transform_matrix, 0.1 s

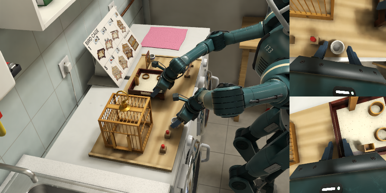R 600 61 905, 58 1 -82, 2 -100 0, 30. L 454 219 897, 56 -9 -82, -15 -99 0, 60. Base. Camera 220 1127 1852, 29 -70 -65, -95 -30 -9
right matrix: 0.818 0.017 0.575 0.600 0.016 -1.000 0.006 0.061 0.575 0.004 -0.818 0.905; gripper: 0.030
left matrix: 0.812 -0.150 0.564 0.454 -0.121 -0.989 -0.089 0.219 0.571 0.004 -0.821 0.897; gripper: 0.060
base: 0.000 0.000 0.000

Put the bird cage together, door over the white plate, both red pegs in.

right matrix: 0.817 0.017 0.576 0.601 0.016 -1.000 0.007 0.061 0.576 0.003 -0.818 0.902
left matrix: 0.811 -0.150 0.565 0.455 -0.121 -0.989 -0.089 0.219 0.572 0.004 -0.820 0.894
